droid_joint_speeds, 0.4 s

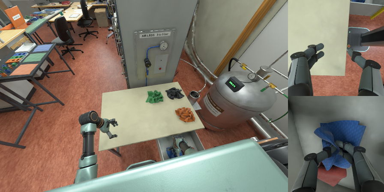R joints -2 7 41 7 -53 -13, 206 -316 633, -24 -3 -97, 96 13 -24, 0, tips 0 -7 142, 12 6 145, -12 5 145. L joints -1 -3 104 20 -103 5, 402 134 944, -3 -38 -92, -100 0 3, 62, tips 0 40 146, 12 -39 147, -12 -39 147. Torso joints 894. Base. Head -12 52. Camera 126 -16 1649, 60 -13 -79, -21 -98 0

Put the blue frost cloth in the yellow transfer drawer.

[-0.16, 0.02, 0.19, 0.08, 0.15, -0.03, 1.00, 0.000, 0.000, 0.000, 0.000, 0.000, 0.000, 0.000, 0.000, 0.000, 0.00, 0.00, 0.01, 0.00, 0.00, 0.00, 0.51, 0.000, 0.000, 0.000, 0.000, 0.000, 0.000, 0.000, 0.000, 0.000, 0.000, 0.000, 0.000, 0.000, 0.00, 0.00]
